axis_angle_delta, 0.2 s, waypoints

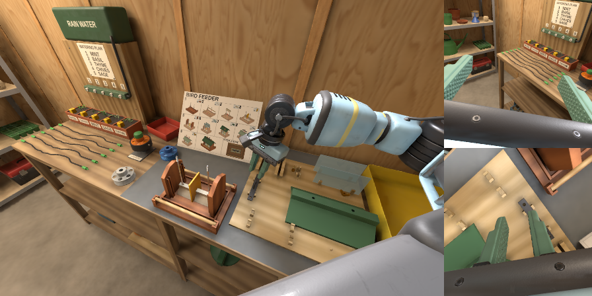R 436 -239 198, 2 16 -99, 91 41 9, 27. L 285 556 436, 98 19 -9, 17 -97 -16, 110. Base. Head -16 38. Camera 98 -24 592, 76 -22 -62, -28 -96 0

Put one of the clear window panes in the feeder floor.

right position: -0.6 -4.7 -0.3; rotation: 0.35 0.01 -0.94 9.1
left position: 0.0 -0.1 0.0; rotation: 0.12 0.60 0.79 0.1
base: 0.0 0.0 0.0
head: 0.4 0.0
